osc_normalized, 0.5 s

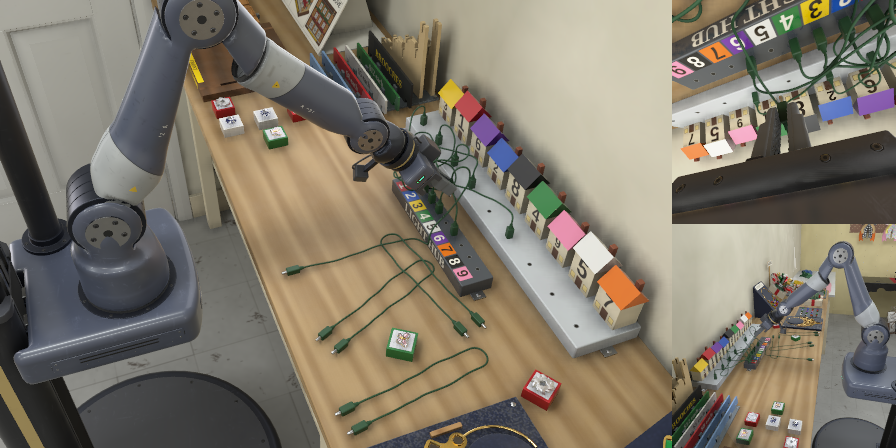R 629 -38 978, 70 -5 -71, 7 100 0, 11. Base. Camera 117 -913 1848, 24 68 -70, 94 -33 0

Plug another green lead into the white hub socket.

[0.004, 0.000, -0.337, 0.000, 0.000, 0.000, 1.00, 0.000, 0.000, 0.000]
